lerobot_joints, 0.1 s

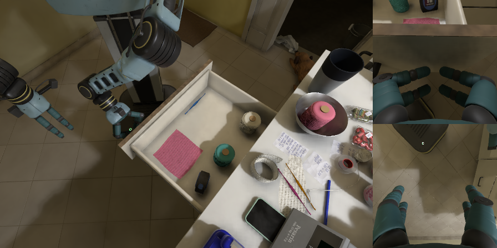R joints 98 56 -121 124 79 -67 24, 373 -201 150, 0 0 -100, 71 71 0, 112, tips 19 -66 131, 19 66 131, -19 66 131, -19 -66 131. L joints 72 -8 -129 85 -130 94 66, 400 49 45, 50 50 -70, 71 -71 0, 13, tips 19 15 109, 19 -15 109, -19 -15 109, -19 15 109. Torso joints 704. Camera 708 225 726, -44 2 -90, 7 100 -1
{"right_j1.pos": 97.8, "right_j2.pos": 56.0, "right_j3.pos": -121.3, "right_j4.pos": 123.9, "right_j5.pos": 79.1, "right_j6.pos": -66.9, "right_j7.pos": 23.8, "right_grip.pos": 100, "right_thumb_x.pos": 18.6, "right_thumb_y.pos": -65.9, "right_thumb_z.pos": 131.1, "right_index_x.pos": 18.6, "right_index_y.pos": 65.8, "right_index_z.pos": 131.2, "right_middle_x.pos": -18.6, "right_middle_y.pos": 65.9, "right_middle_z.pos": 130.9, "right_ring_x.pos": -18.6, "right_ring_y.pos": -65.7, "right_ring_z.pos": 131.2, "left_j1.pos": 72.1, "left_j2.pos": -7.5, "left_j3.pos": -128.8, "left_j4.pos": 84.7, "left_j5.pos": -129.6, "left_j6.pos": 94.4, "left_j7.pos": 66.0, "left_grip.pos": 12, "left_thumb_x.pos": 18.5, "left_thumb_y.pos": 14.7, "left_thumb_z.pos": 109.1, "left_index_x.pos": 18.6, "left_index_y.pos": -14.8, "left_index_z.pos": 109.2, "left_middle_x.pos": -18.6, "left_middle_y.pos": -14.7, "left_middle_z.pos": 109.1, "left_ring_x.pos": -18.6, "left_ring_y.pos": 14.6, "left_ring_z.pos": 109.1, "t1.pos": 704.1}

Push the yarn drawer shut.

{"right_j1.pos": 97.8, "right_j2.pos": 56.0, "right_j3.pos": -121.3, "right_j4.pos": 123.9, "right_j5.pos": 79.1, "right_j6.pos": -66.9, "right_j7.pos": 23.8, "right_grip.pos": 100, "right_thumb_x.pos": 18.6, "right_thumb_y.pos": -65.8, "right_thumb_z.pos": 131.2, "right_index_x.pos": 18.6, "right_index_y.pos": 66.2, "right_index_z.pos": 131.0, "right_middle_x.pos": -18.6, "right_middle_y.pos": 65.6, "right_middle_z.pos": 131.6, "right_ring_x.pos": -18.6, "right_ring_y.pos": -65.7, "right_ring_z.pos": 131.2, "left_j1.pos": 72.4, "left_j2.pos": -7.1, "left_j3.pos": -128.9, "left_j4.pos": 85.0, "left_j5.pos": -129.6, "left_j6.pos": 94.2, "left_j7.pos": 65.9, "left_grip.pos": 12, "left_thumb_x.pos": 18.5, "left_thumb_y.pos": 14.7, "left_thumb_z.pos": 109.0, "left_index_x.pos": 18.6, "left_index_y.pos": -14.5, "left_index_z.pos": 109.5, "left_middle_x.pos": -18.6, "left_middle_y.pos": -14.1, "left_middle_z.pos": 109.4, "left_ring_x.pos": -18.6, "left_ring_y.pos": 14.9, "left_ring_z.pos": 109.0, "t1.pos": 704.1}
